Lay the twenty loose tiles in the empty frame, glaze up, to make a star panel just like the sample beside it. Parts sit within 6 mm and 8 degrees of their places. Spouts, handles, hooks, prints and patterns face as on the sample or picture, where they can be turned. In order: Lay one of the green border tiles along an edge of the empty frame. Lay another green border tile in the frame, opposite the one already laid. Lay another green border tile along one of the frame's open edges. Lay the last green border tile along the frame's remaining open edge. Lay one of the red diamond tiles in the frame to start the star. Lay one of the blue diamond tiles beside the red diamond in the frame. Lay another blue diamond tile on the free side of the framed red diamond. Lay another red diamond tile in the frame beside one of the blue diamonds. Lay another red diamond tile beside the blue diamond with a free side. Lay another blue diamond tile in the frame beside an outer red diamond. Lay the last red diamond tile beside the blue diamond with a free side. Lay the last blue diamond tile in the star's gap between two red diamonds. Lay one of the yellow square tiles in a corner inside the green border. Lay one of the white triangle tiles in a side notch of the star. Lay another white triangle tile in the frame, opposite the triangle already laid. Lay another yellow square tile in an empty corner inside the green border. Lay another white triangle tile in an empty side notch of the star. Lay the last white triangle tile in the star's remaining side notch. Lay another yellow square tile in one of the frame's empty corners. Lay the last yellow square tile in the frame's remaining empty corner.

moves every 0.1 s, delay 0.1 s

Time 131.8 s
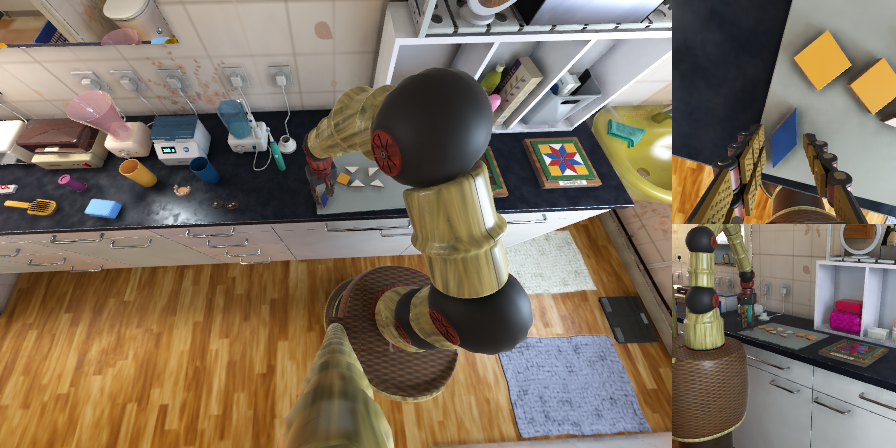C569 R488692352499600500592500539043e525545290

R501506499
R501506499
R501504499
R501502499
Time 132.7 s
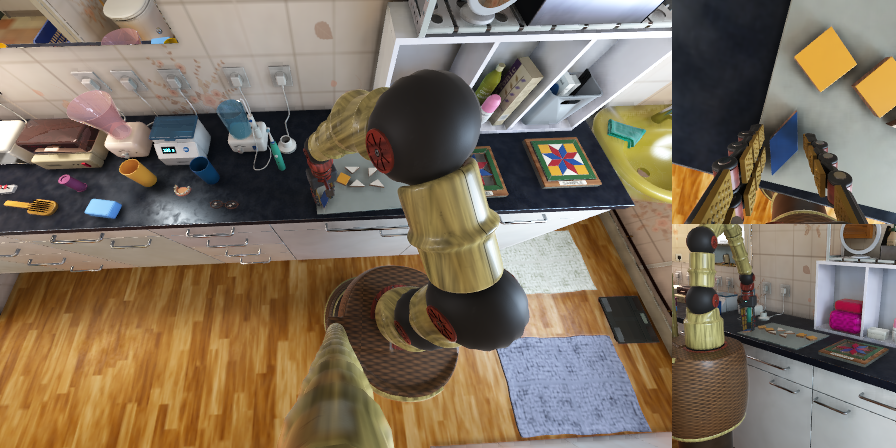C569 R489695352500600500592500539043e524547292

hold
hold
hold
hold
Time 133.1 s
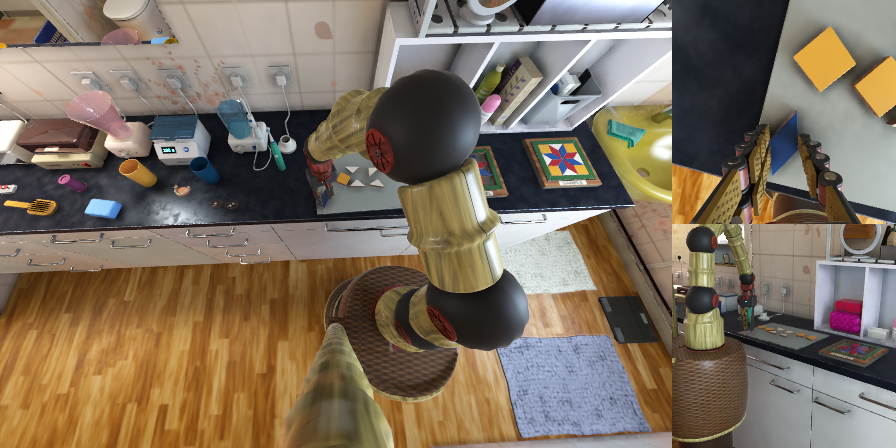C569 R489695353500600500592500539031e524547292

R501499499500500500497
R501499499500500500497
R501499499500500500497
R501499499500500500497
R501499499500500500497
R501499499500500500497
R501499499500500500497
R501499499500500500497
R501499499500500500497
R501499499500500500497
R501499499500500500497
R501496499500500500497
R501491499500500500497
R504485500501501500497
R511481501501504500497
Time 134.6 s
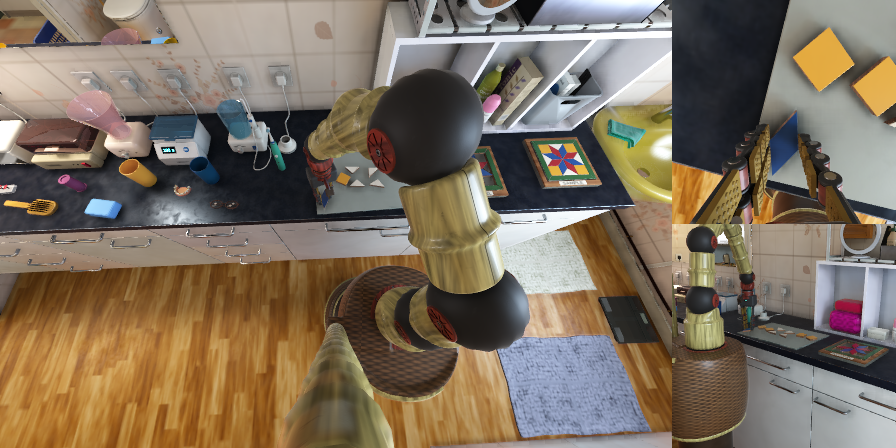C569 R489694352500600500592500539031e524546291

R524481504500508500500
R537485508500513500500
R547489512500518500500
R553494513500520500500
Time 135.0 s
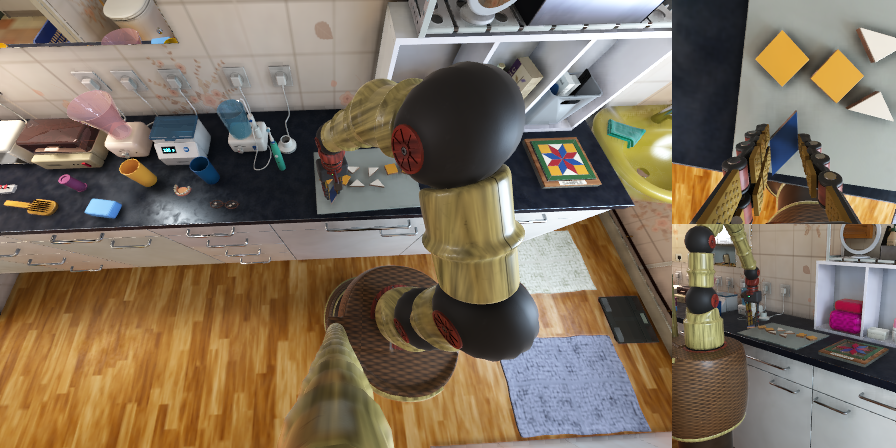C569 R499688355499600501597501526031e530543289

R555496513500521500500
R556497513500521499500
R556498514500521499500
R557498514500521499500
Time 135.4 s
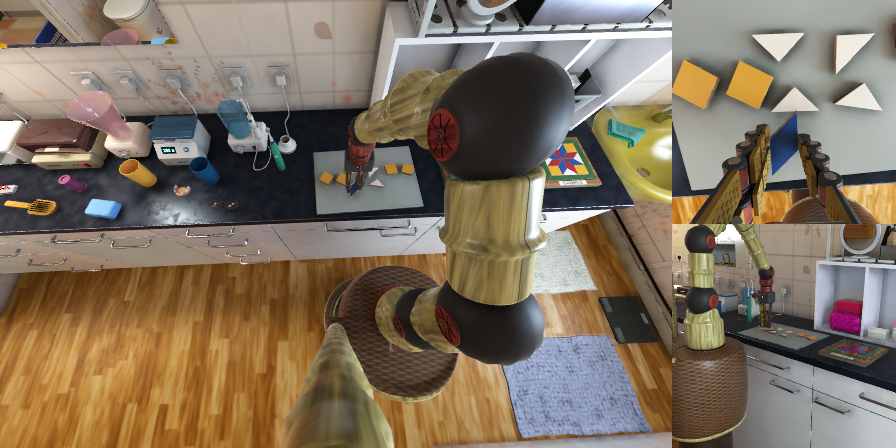C569 R520686361498600500600502497031e538542289

R557499514501521499500
R557498514501521498500
R556498514500521498500
R557498514500521499500
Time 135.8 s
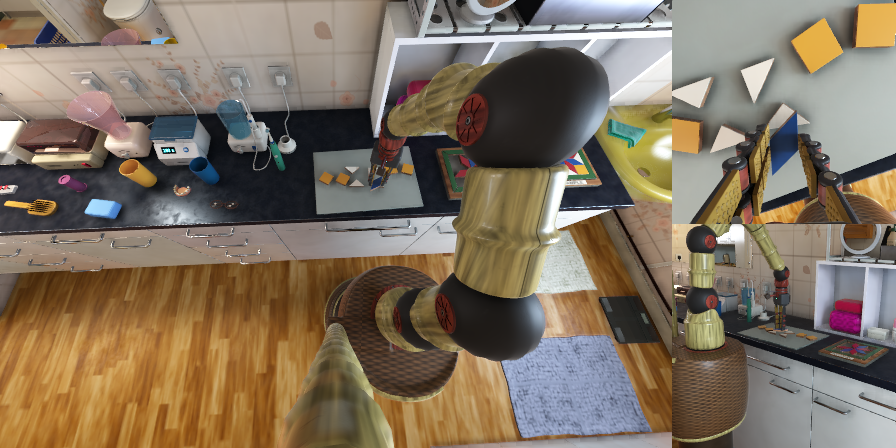C569 R543687367499600501595501468031e546542292

R557499514500521499500
R557499514501522499500
R556498514501522499500
R556498514500521499500
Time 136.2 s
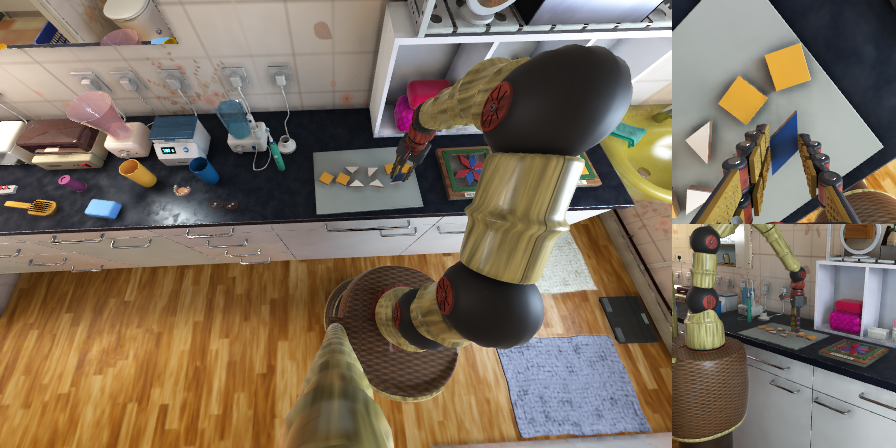C569 R565687373499600501581501442031e555544296

R557498514500521499500
R557499514500521499500
R557499514500521499500
R556499514500521499500
